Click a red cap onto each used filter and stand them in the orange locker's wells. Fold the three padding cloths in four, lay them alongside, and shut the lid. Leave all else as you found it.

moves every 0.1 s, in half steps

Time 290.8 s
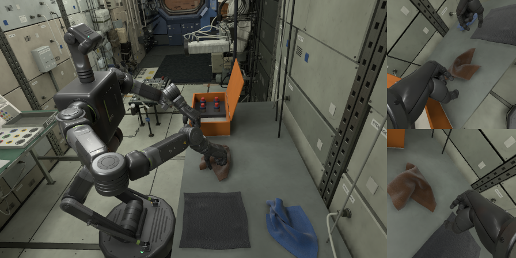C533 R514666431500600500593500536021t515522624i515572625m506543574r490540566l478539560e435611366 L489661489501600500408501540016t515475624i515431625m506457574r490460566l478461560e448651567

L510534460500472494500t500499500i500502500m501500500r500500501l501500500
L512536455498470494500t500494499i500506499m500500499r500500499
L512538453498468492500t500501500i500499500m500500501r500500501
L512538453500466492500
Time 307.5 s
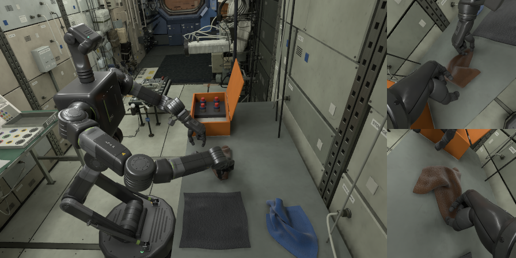C533 R521695445501600501540499592006t515532624i516561624m507544571r490541563l479539557e448630386 L494673479500600501405500532021t515479624i515428626m506457574r490460566l478461559e448655557

Rr500500501
Rt500501499i499500500l500500501
Rt500506498i500496499m500500499r500500499l500500499
R498506500t501509497i501493498m500500497r500500497l500500498
Rt501508498i501493498
Rm500500497r500500497l501501498
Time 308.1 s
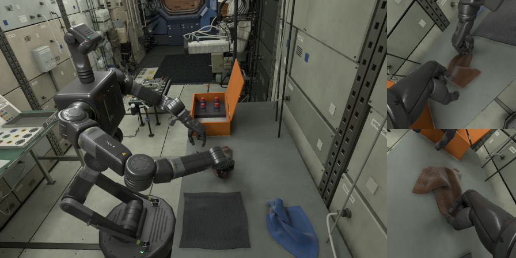C533 R521695446501600501540499592000t516539622i516556623m507543569r490541562l479539556e448630386 L495673479500600501405500532021t515479624i515428626m506457574r490460566l478461559e448655557

R498506500m500500497r500500497l501501498
Rt500502500i500498500m500500497l501501498
R498506500m500500497r500501497l500500498
Rt500502500i500498500m500500497l500500498
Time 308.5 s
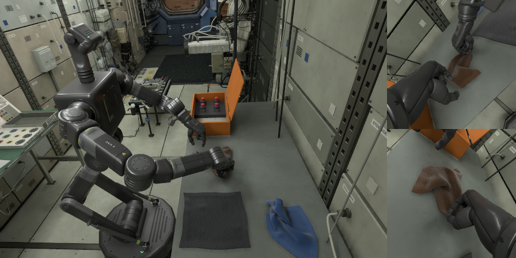C533 R521695446501600501540499592000t516540622i517554623m507544565r490541558l479540553e448630386 L494673479500600500405500532021t515479624i515428626m506457574r490460566l478461559e448655557

Rt500503500i500497500m500501498r500501498
R498508500l500501499
Rt500503499i501497499m499501499r499501499l500501499
Rt500504499i501496499
Rl500501499
Rr500501499
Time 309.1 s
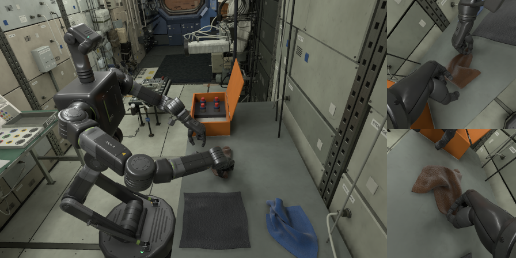C533 R521695446501600501540499592000t516542622i517552623m506545563r490543556l478542551e448630386 L494673479500600501405500532021t515479624i515428626m506457574r490460566l478461559e448655557

Rt500504499
Ri500496499
hold
hold
R498508498t500505498
Rt501511496i502490496
R498506498t501514494i502487494
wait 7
R498498500
R498494498
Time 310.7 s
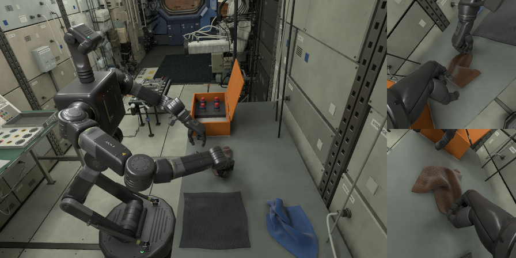C533 R521695446501600501540499592000t515543622i517552624m506545563r490543556l478542551e448630386 L494673479500600501405500532021t515479624i515428626m506457574r490460566l478461559e448655557

R496486496t502513495
R494480492500502500500
R491476486500506500500i503487494
R487476480500512500500t502514495
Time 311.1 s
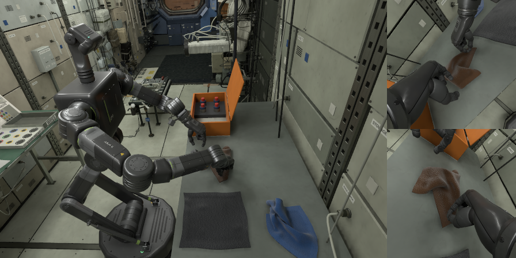C533 R520692444501600500541499591000t515543622i517552624m506545563r490543556l478542551e447628384 L495673479500600500405500532021t515479624i515428626m506457574r490460566l478461559e448655557

R500506506500498500500t500499502i500501502m500499511r500497510l501497509
hold
Rt499500501i497499501
Rt500503499i499496498
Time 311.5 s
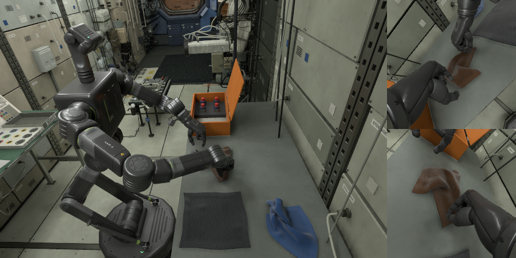C533 R521692444500600500541499591000t515541624i517554626m506544573r490540565l479539559e447629385 L495673479500600501405500532021t515479624i515428626m506457574r490460566l478461559e448655557

Rt501511496i501488495m500500499r500500499l500500499
R496496500t502519493i503481492m500500497r500500497l501500497
R498484502t503520492i504481492
R500470504m500500497r500500497l501501497
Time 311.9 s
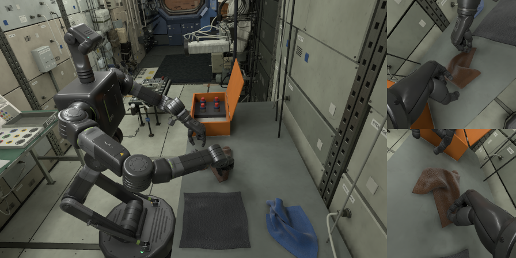C533 R520691444500600500541499591000t514544624i519552625m506544571r490540563l479539557e447628384 L494673479500600501405500532021t515479624i515428626m506457574r490460566l478461559e448655557

R502462506t503518492i502481491m500500497r500500497
R500464504m500500497l500500498
R498480504498498500500m500500497r500500497l500500498
Rm500500497l500500498
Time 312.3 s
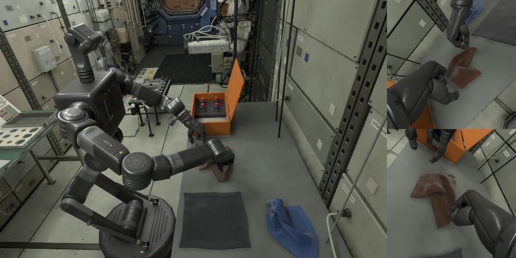C533 R521685445500600500540500592000t514543624i517552625m506544568r490540560l479540554e448625383 L494673479500600501405500532021t515479624i515428626m506457574r490460566l478461559e448655557

Rm500500497r500501497l500501498
Rm500500497l500501498
Ri503482492
Rt503515494i502489495m501500500
Rt502497501i500506502m500497513
